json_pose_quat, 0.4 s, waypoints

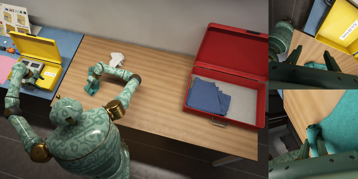R 473 -176 34, -22 73 -64, 19 -61 -77, 23. L 635 103 170, -15 -22 -96, 82 -57 0, 66. Base. Camera -325 -123 1457, 38 -22 -90, -54 -84 -2
{"right": {"position": [0.473, -0.176, 0.034], "rotation": [0.418, -0.896, -0.134, 0.061], "gripper": 0.023}, "left": {"position": [0.635, 0.103, 0.170], "rotation": [0.063, 0.879, 0.458, -0.117], "gripper": 0.066}, "base": [0.000, 0.000, 0.000]}

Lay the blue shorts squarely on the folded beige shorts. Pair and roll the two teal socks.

{"right": {"position": [0.475, -0.177, 0.040], "rotation": [0.419, -0.896, -0.132, 0.061], "gripper": 0.031}, "left": {"rotation": [0.061, 0.879, 0.458, -0.115]}, "base": [0.000, 0.000, 0.001]}
